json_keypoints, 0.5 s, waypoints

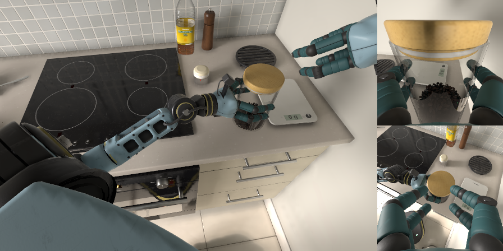R 520 53 1238, 24 66 -71, 95 -32 2, 36, tips 19 -28 130, 19 24 129, -19 24 129, -19 -24 129. L 553 128 1053, 79 -61 -12, -61 -79 0, 92, tips 19 53 132, 19 -55 132, -19 -55 132, -19 53 132. Camera 114 44 1470, 48 35 -80, 59 -81 0
{"right": {"points": [491.3, -25.6, 1323.0, 494.0, 62.6, 1237.0, 546.8, 44.4, 1238.1], "thumb": [18.6, -27.7, 129.7], "index": [18.6, 24.3, 129.5], "middle": [-18.6, 24.3, 129.5], "ring": [-18.6, -24.3, 129.5]}, "left": {"points": [459.2, 200.4, 1067.4, 519.3, 83.4, 1053.2, 587.6, 171.8, 1052.9], "thumb": [18.6, 52.7, 131.6], "index": [18.6, -55.3, 131.6], "middle": [-18.6, -55.1, 131.9], "ring": [-18.6, 52.8, 131.6]}}

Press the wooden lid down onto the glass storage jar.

{"right": {"points": [516.0, 61.2, 1292.2, 508.6, 143.3, 1197.8, 575.7, 117.9, 1197.7], "thumb": [18.6, -33.7, 130.7], "index": [18.6, 33.7, 130.9], "middle": [-18.6, 33.7, 130.9], "ring": [-18.6, -33.7, 130.9]}, "left": {"points": [448.2, 193.3, 1068.9, 510.0, 80.6, 1054.3, 571.2, 155.9, 1054.3], "thumb": [18.6, 17.8, 129.8], "index": [18.6, 2.7, 122.6], "middle": [-18.6, 2.9, 122.9], "ring": [-18.6, -2.9, 121.4]}}
